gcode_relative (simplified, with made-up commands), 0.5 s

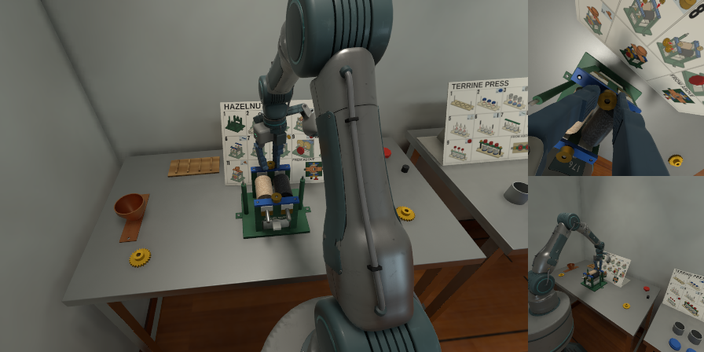R 594 61 156, 1 0 -100, 33 -94 0, 27. Base. Camera -80 147 713, 74 -6 -67, -9 -100 -2

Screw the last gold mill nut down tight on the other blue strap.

G91 G1 X0.1 Y-0.6 Z-0.1 A0.1 B-0.2 C-0.2 S41.7
